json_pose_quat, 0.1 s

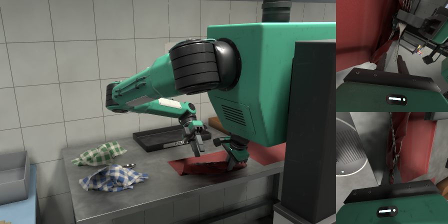R 305 -78 35, 41 -4 -91, 91 -8 41, 9. L 377 18 93, -77 18 -61, -63 -10 77, 31. Base. Camera -508 642 567, 85 -46 -27, -48 -87 -3
{"right": {"position": [0.305, -0.078, 0.035], "rotation": [0.159, 0.720, 0.661, 0.140], "gripper": 0.009}, "left": {"position": [0.377, 0.018, 0.093], "rotation": [0.230, 0.639, -0.631, -0.376], "gripper": 0.031}, "base": [0.000, 0.000, 0.000]}

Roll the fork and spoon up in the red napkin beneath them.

{"right": {"position": [0.305, -0.078, 0.037], "gripper": 0.007}, "left": {"position": [0.359, 0.006, 0.083], "rotation": [0.262, 0.619, -0.603, -0.430]}}
